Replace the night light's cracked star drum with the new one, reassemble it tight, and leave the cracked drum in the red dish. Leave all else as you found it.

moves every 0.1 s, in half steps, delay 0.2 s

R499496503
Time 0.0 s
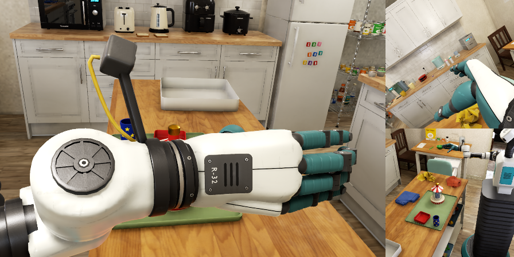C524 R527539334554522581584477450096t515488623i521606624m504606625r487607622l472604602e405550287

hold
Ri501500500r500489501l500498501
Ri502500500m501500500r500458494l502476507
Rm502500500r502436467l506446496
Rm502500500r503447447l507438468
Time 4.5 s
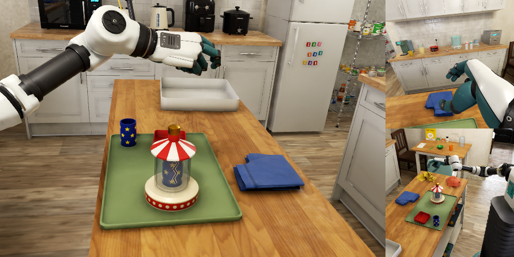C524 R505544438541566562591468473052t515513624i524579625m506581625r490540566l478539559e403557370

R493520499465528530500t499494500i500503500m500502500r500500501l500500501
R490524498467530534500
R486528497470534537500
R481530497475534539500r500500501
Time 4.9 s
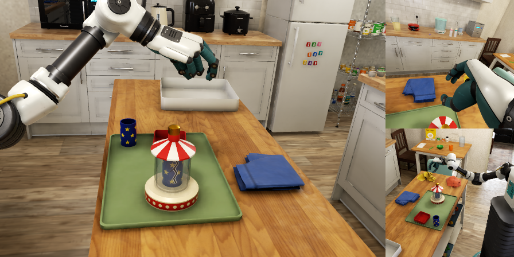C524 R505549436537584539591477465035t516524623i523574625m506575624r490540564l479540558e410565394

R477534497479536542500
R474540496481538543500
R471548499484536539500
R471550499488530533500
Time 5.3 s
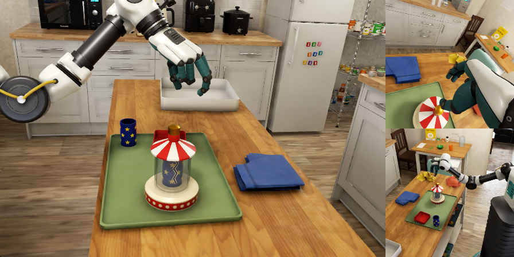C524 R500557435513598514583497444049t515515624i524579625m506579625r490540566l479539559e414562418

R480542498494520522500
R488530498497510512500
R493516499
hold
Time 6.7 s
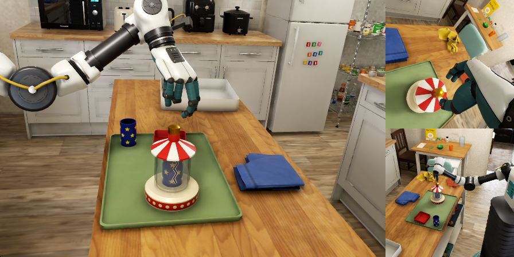C524 R494568435493600506570509429049t515515624i524579625m506579625r490540566l479539559e414559428

R492538497492496491500t500505500i500495500m500496500
R492544497492496491500t500504500i500495500m500496500
R495542498t500503500i500495500m500496500
R496534502t500503500i500495500m500496500
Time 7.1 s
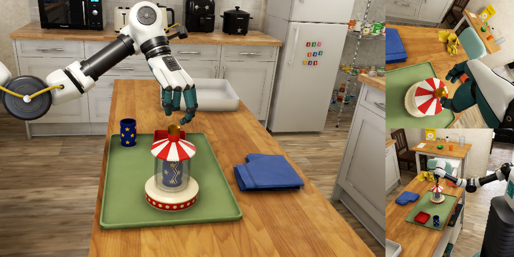C524 R494575434499600502572502430040t515520624i524574625m506575625r490540566l479539559e411564427

R498516501t500503500i500495500m500496500
Rt500499500i500495500m500496500
Ri500495500m500496500
Ri500495500m500496500
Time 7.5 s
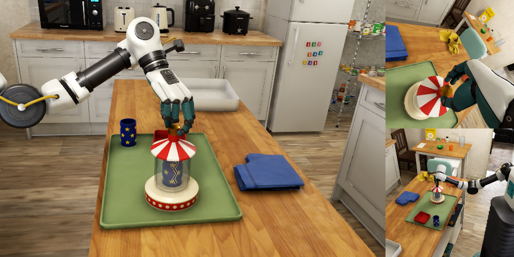C524 R494581434500600500573500431032t515522624i524568626m506570625r490540566l479539559e408568426

Ri500495500m500496500
Ri500494500m500496500
Ri500494500m500496500
Ri500494499m500496500
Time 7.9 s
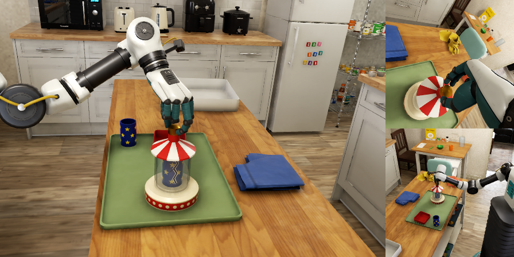C524 R494581434500600500572500431028t515520624i524562626m506565625r490540566l479539559e408568425

Ri500499499m500496500
Rm500496500
Rm500496500
Rm501498500
Rt501513498i499495499m500496498r500500499l500500499
Rt502525494i498489496m500491495r500500497l500500497
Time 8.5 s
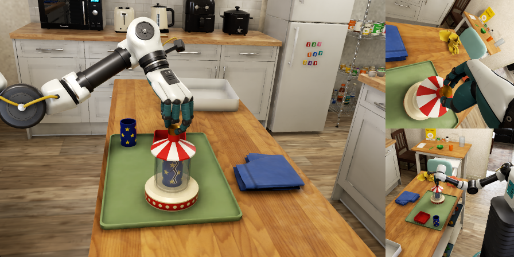C524 R494581434500600500572500431024t515520624i524559625m506559626r490540566l479539559e408568425

Rt503533490i497485494m499486493l501500497
Rt503531490m499486493r500500497
Rt502524494i498488496m499488495r500500497l501501498
R497498499500496500500t502522494m499489495l501501498
R496498500500484500500r500500497l500500498
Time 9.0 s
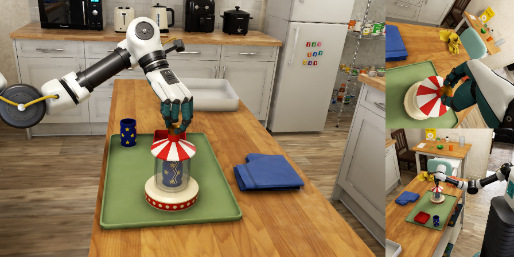C524 R494581434500600500572500431020t515524624i524558625m506559625r490540563l479539557e408568425

R496500502500468500500i497489496r500500497l500500498
R496500502499450498500t502525492i497487495m500488494l500500498
R496500500500432500500t502528491i497486494m500487494r500501497l500501498
R497500499500410500500t502531489i497484493m499485493l500501498
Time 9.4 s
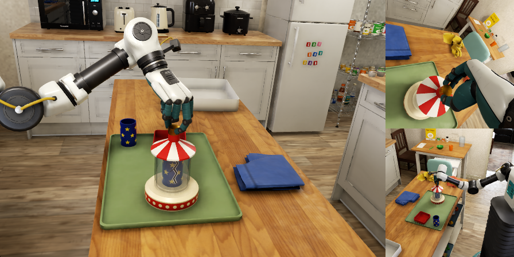C524 R494581434500600500580500440020t515524624i524558625m506559625r490540560l479540554e407570423

R497500499498392501500
R495498498498384501500t501531489m499486493r499501499l500501499
R497496497500386500500
R497496497502392499500
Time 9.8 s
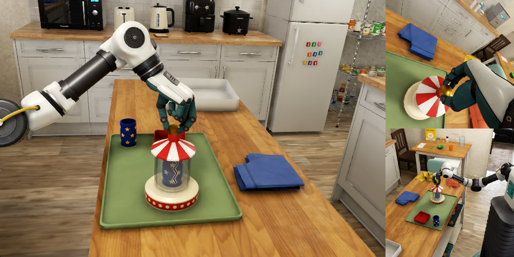C524 R494581434500600500600500497019t517524624i525557625m505558625r490541557l478541552e406572405

R496496495500398500500t500530490i495483493r500502499
R498496494500402500500
R498498496500404500500
R498498496500408500500
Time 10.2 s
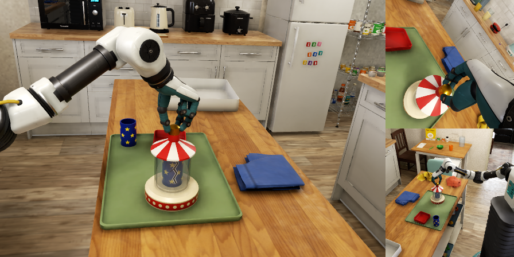C524 R494581434500600499573500568019t517525624i525558625m506558625r490542556l478542551e409562388

R498498496500418500500
R498498494500432500500t499529489i496482492
R498500496500440500500
R498500496500446500500t498523493i497486494m500489495
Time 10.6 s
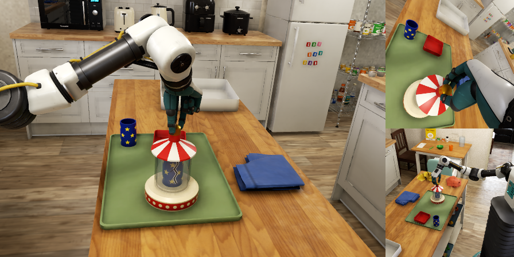C524 R494580434500600500517500598019t517525624i524559626m506559625r490543556l478542551e417553396

Rt499508499i499495499m500496499
R498500496497502499500t500499500i500501500m500501500
R498500494491536499500t500497500i500503500m500503500
R498500496487560501500t500495499i499504499m500504499
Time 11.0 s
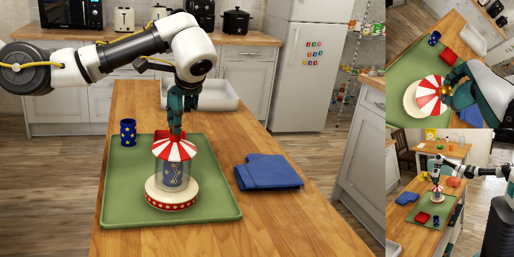C524 R494580434500600501482499598020t517525624i525559626m506559625r490543556l478542551e423543408

R497498499485570500500t499495500i499508499m500509499r500498503l501498502
R498498501484580503500t499501500i499506498m500509499r500499503l501497503
R499498503483594507500t499503501i498505499m500506501r500498507l500498506
R500498504486604508500i499501500m500501501r500499503l500500504
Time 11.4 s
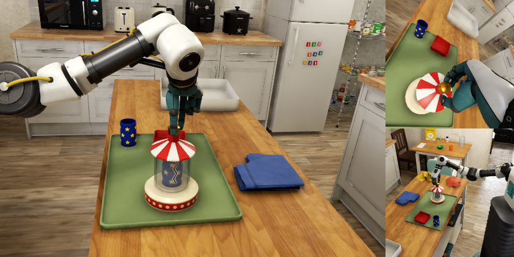C524 R494581434498600493517507598031t517520624i525568626m506564625r490543556l478541551e418553400

R500496504491610504500t499502500i499498500r500500502l500500503
R498496501498614501500r500500502l501500502
R497496497500618500500t499501500i500498500
R497496497500620500500t500502500l500500502
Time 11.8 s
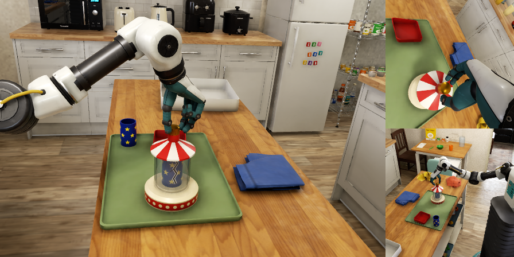C524 R494581434487598489577517561033t516523625i523571625m506570626r490541562l478539557e414561401

R497496499500620500500r500500502l500500502
R497498499500620500500t501503500
R497498499498620501500
R496496500498612501500t502503500i500496501m500495500r500499501
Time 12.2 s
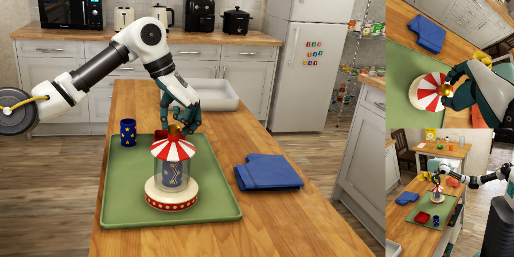C524 R494581433483599504597517482032t514522625i523569625m506570626r490541564l478539559e411566412

R496496500498588501500t502502500r500499501
R496496500498556501500i500495500m500494500
R495496498500528500500i500493500m500494500
Ri500493500m500494500
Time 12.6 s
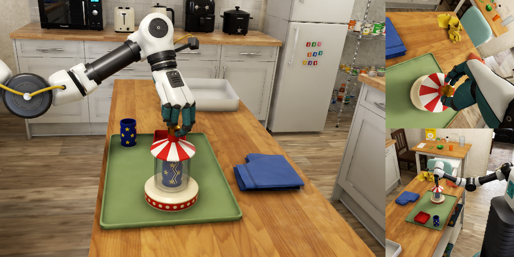C524 R494581434490599514561517423030t514523625i523568626m506567626r490541565l478539560e413562426

Ri500494500m500494500
Ri500493499m500500499
Ri500493499
Rt500506499i500497499m500496498
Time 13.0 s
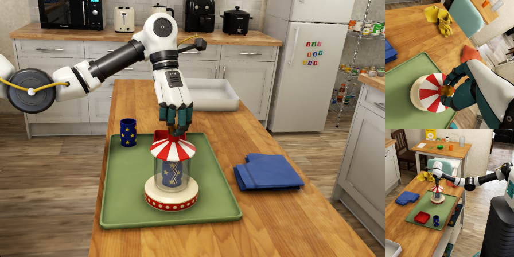C524 R494581433493599515546517413023t516522625i523559626m506561626r490540566l478539560e414560428

R496496502500468500500t500516496i499494497m500490497r500500498l500500498
R497498499500426500500t501520495i498492497m500489497r500500497l501500497
R497496499500398500500t500517496i498492497m499491497
R496496500500390500500t499517496r500500497l501501497
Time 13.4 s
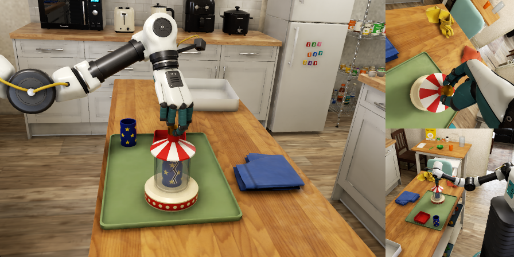C524 R494581434491599515553517417020t516524625i524557626m506561626r490540566l478539560e413561427

R496496500500388500500t498518495m499491496r500500497
R495496498500388500500t498519495i498491497l501500498
R495498498500390500500t498518495i498492497r500500497l500500498
R495498498500388500500l500500498
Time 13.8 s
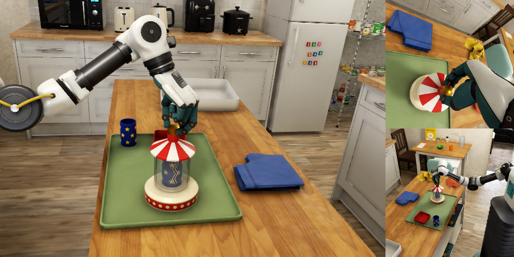C524 R494581434483599504596517477019t518524625i524557626m506560626r490540562l479540556e411566413

R495498498500390500500t497517496r500501497l500500498
R497498497500390500500l500501498
R497500497500390500500r500501498l500501498
R496500495500392500500
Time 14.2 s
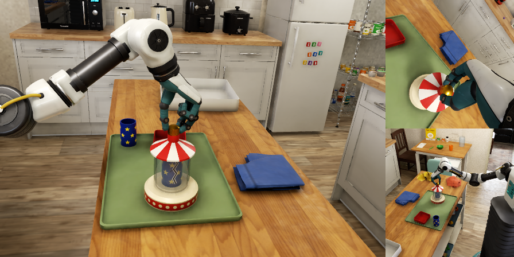C524 R493581434485599491584517552019t518524625i524557626m506560626r490540559l479540553e413563401

R496500495500396500500t496517496m500492497r499501499l500501499
R496500495498400501500l500501499
R496500495498418501500t498510498i499496499m500495498r500501500
Rt500502500i500499500m500499500r501500500l500499500
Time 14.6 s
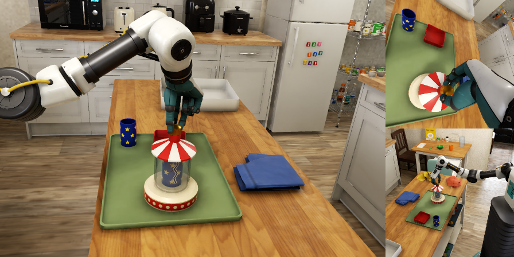C524 R493581434496599484524517596019t517524625i524557625m506560625r490541557l478541552e419554405

R500502496500508500500t501498500i500502500m500501500
R502502495500554500500t500496500i500504500m500503500r500499500
R501500493500586500500t499494499i500509499m499509499r500499502l500500501
R499496494500600500500t498497499i500509498r500498503l501499503
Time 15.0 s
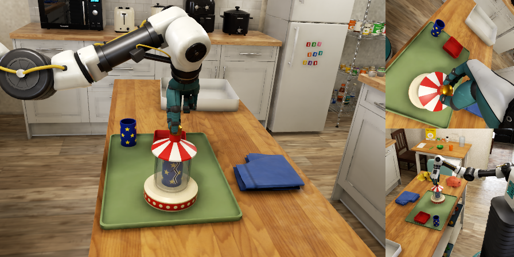C524 R493581434502599483493517598022t518523625i524559626m507561626r491542557l478541551e422548410

R498496496500604500500t498503500i499507498m500506500r500499506
R498496501500608500500l501499506
R498496501500612500500t499505500i499500500
R498496501500616500500i500498501m500499500r499500502
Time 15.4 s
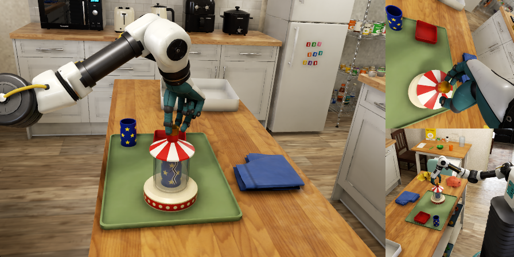C524 R494581433490599486555517582036t516519624i524570625m506570625r491540560l479540554e415558400

R499496498500616500500r499500502l500500502
R497496499500620500500
R497496497500622500500i500499500r500500502
R497498499498620501500t502504500
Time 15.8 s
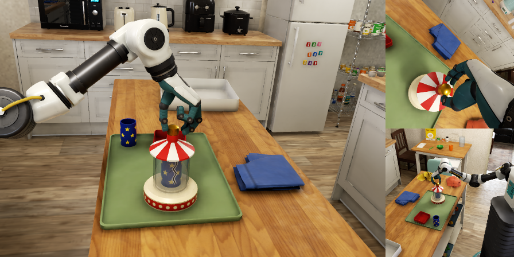C524 R494581433483599498597517515033t514522625i524570625m506569625r490540564l479539558e411565405

R497498499498620501500
R496496500498606501500t502502500i500495500m500495500
R496496500498574501500
R497496499498540501500i500495500m500495500
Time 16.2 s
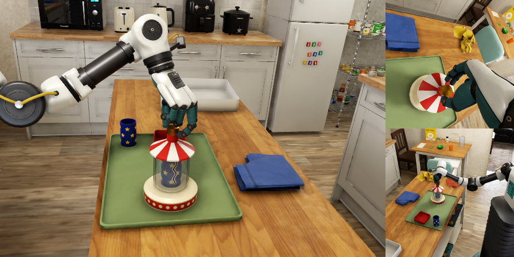C524 R493581433488598512575517436033t514522625i524570625m506569625r490540566l479539559e412564421

R497496497500518500500i500495500m500495500
R496496500500484500500i500495500m500495500
R496496502501438502500i500495500m500494500
R499496503500404500500i500494500m500500499
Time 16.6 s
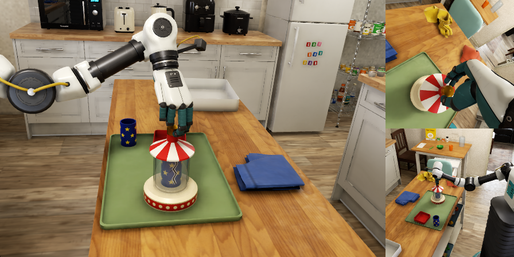C524 R494581433493599515546517413027t515522625i524564625m506563626r490540566l479539559e413560428

R499496503500390500500i500495500
R499496503500388500500i500494500
R497496503500388500500t499506499i499498499m500498500
R496496502500390500500t499512498i499496498m500495499r500501499l500500499
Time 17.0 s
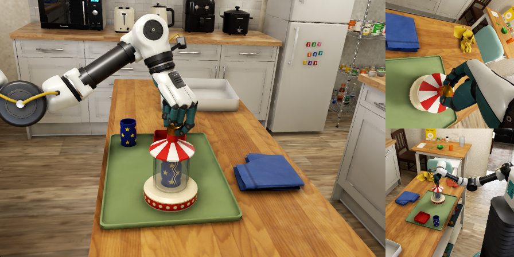C524 R494581433485599508586517452024t516521625i524558626m506561625r490540566l479539559e411566418

R496496502500388500500t499517496i498494497m500493498r500500497l500500497
R496496500500390500500t499518496i498491497m500494498l501500497
R495496498502390499500r500500497
R497496497502390499500t499516496r500500497l501501498
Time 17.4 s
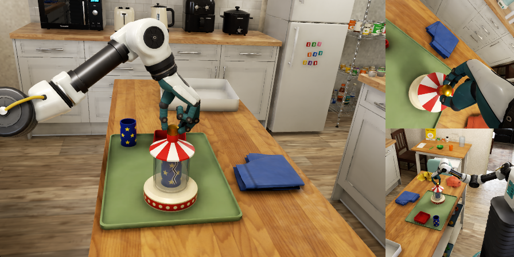C524 R494581434483598494594518529021t517523625i524558626m506559625r490540565l478539558e412565404

R497496497500392500500i498490496m499494497l501501498
R497498497500396500500r500500497l500500498
R497498497500400500500r500500497l500500498
R495498498498410501500
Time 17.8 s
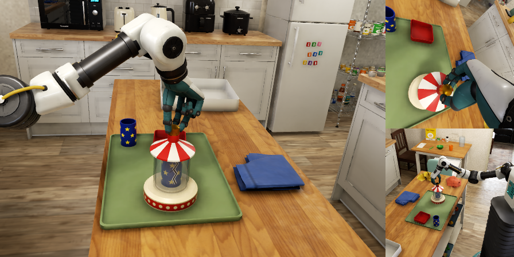C524 R493581434491599485554517583021t517524625i524559626m507560625r490540561l479540555e416557402

R495498498498442501500t498515497r500501498l500501498
hold
R498498496500496500500
Rr500501499l500501499
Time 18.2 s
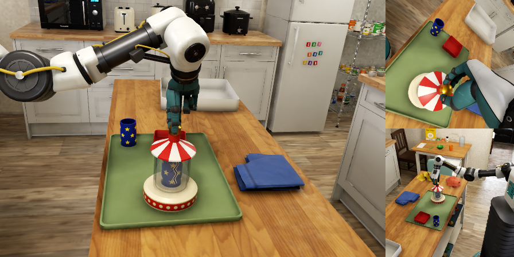C524 R493581434503599483488517598020t517524625i525559626m506560625r490540558l479540553e422547411

hold
Rt499511497i498492497m500495498
R496500502498506501500t500504499i499497499m500498499
R495500504498516501500t500499500i500501500m500501500r500499501l500499501
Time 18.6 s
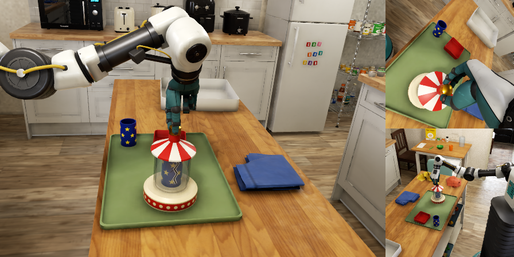C524 R493581434503599484486517598020t517524625i525559626m506560625r490541557l478541552e422547411

R496500502498548501500t500497500i500503500m500503500
R499498498500582500500t500495500i500505500m500505500
R499498498500600500500t499496499i500509499m500508500r500500503l501499503
R499496498502604499500t499501500i499509499r500499504l501499504
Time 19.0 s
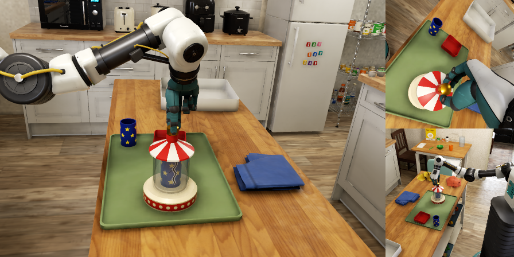C524 R493581435500598482501518598024t517522625i525562626m506561625r491540558l478541552e420550409

R498496501502606499500t499504500i499506500m500504501l500499503
R498496501500608500500t499505500i499501500r499501504
R498496501500614500500i499498500r499501504l500500502
R497496499500618500500
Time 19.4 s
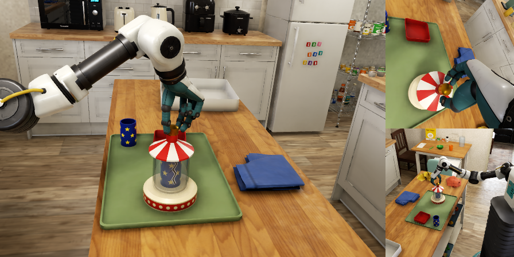C524 R493581434489599487567517572034t516521624i524571625m506568625r491539561l479540556e414560400

R497498499500618500500t500503500r500500502
R497498499500622500500t500503500r500500501l500500502
R497496499500620500500t500503500
R495496498501620502500
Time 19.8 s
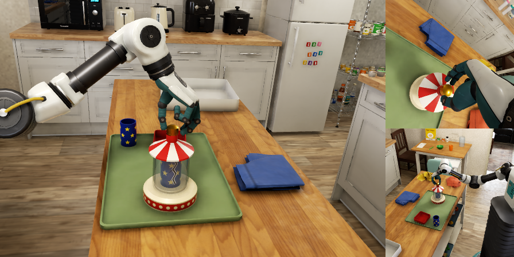C524 R493581434483599501599517498032t515523624i524570625m506569626r490540565l478540558e411567409

R495496498499612503500i500496500m500494500l501500501
R495496498498582501500t501500500
R494496501498548501500i500496500m500494500
R494496501498520501500t500499500i500496500m500499499
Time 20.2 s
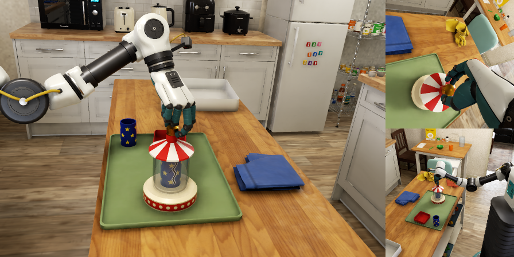C524 R493581434489598514564518425029t515525625i523569625m506568626r490540566l478539559e412563424

R496496502500492500500i500496500
R497498503501448502500i500496500
R497496503500408500500i500495500
R499496503500392500500i500495500
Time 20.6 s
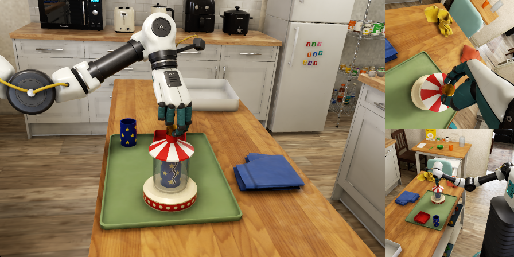C524 R493581434492599515549517414026t515524625i524563625m506566626r490540566l479539559e413561428

R499496503500390500500i500497500
R497496503500390500500t500506499i500499499m500498499
R497496503500390500500t501512498i499498499m500496499r500500498l500500498
R497494503500390500500t501517496i499495498m500494498r500500497
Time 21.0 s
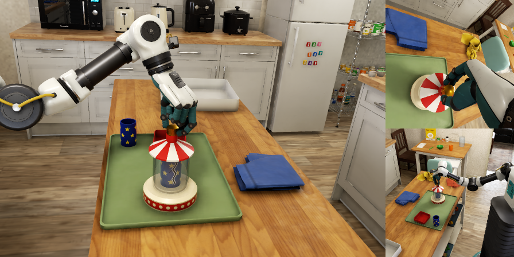C524 R493581434484598506593517467024t515523625i524559626m506565625r490540566l479539559e411566415

R498494501502390499500l501500497
R498496501502390499500t498516496i499493498m500495498r500500497
R498496501502390499500r500500497l501501498
R498496501500394500500t497515496l500500498
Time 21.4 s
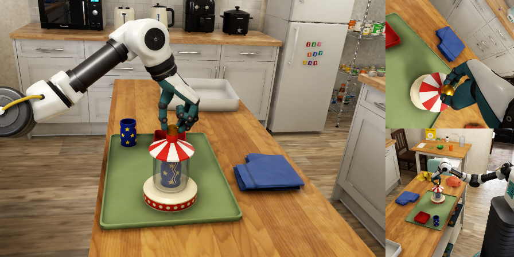C524 R492581435484598492588518543020t518526624i524559625m506562624r490540563l479539557e412564403

R500496500500396500500r500500497l500500498
R498496501500396500500l500500498
R498498501500402500500t497512497i499495498m500496499
R498498501501440502500t499505499i500498499m500498499r500500501l501500500
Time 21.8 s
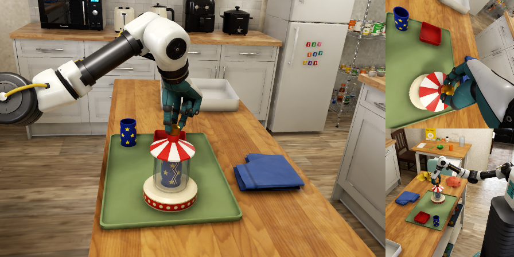C524 R492581434495598483533518593019t517526624i524559625m506562624r490540561l479540555e417556403

R498498501501486502500t500499500i500501500m500501500l500500501
R500500500500538500500t500497500i500503500m500503500
R502498499500578500500t499496500i500505500m500505500l500500501
R499496498500600500500m500504500
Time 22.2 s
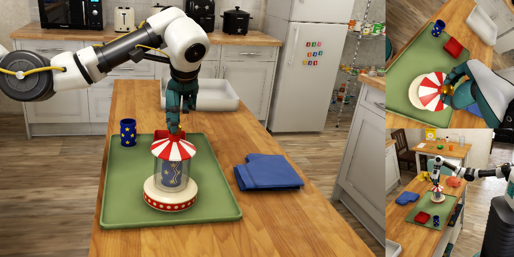C524 R493581434502599483490517598021t518525625i524560625m506563624r490540560l479540554e422548411

R497496499500604500500t500499500
R498496501500606500500
R498496501500610500500
R498496501502614499500
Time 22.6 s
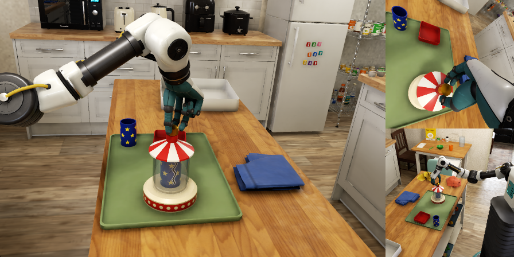C524 R493581434492598485550518585030t517521625i524564625m506567624r490540561l479540555e416558401

R499496498502618499500
R498498496500620500500
R497498497498620501500t499503499i500504500m500501500r500500502l500500501
R495496498499622503500m500501501r500500503l501499502
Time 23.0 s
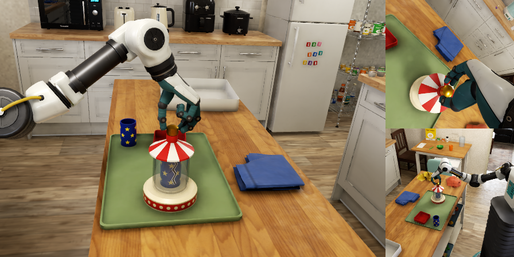C524 R493581434484599497596517521030t517521625i524565625m506567624r490540561l479540555e411565405

R495496498501622502500t498503500m500502501r500501503l500499504
R494496496498614501500t498505500i500496500m500497501r500500504
R495496498498582501500i500496500m500495500
R494496501498550501500t499505500i500496500
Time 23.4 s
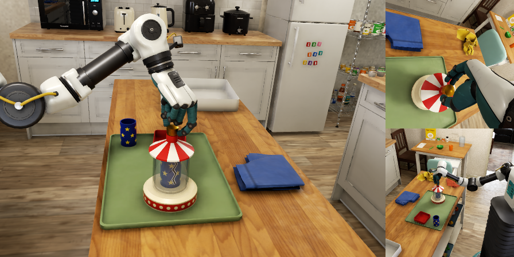C524 R493581434487598512578518440030t516523624i524568625m506568625r490540563l479539557e411565421

R493496499498522501500t500504500i500496500m500500499
R494496501t500499500i500496500
Rt500499500i500496500
Ri500495500
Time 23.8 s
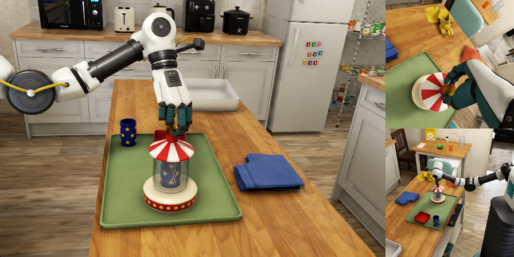C524 R493581434493599515546517413023t515528624i524564625m507567626r490540566l478539559e413561428

Rt500502500i499500500
Rt500507498i499498499m500497499r500500499
Rt501511497i499497498m499495498r500500498l501500498
R496498500500494500500t501508498i499497499m500496499
R495498498500482500500t500502500i500502500m500499500r500500499l501500499
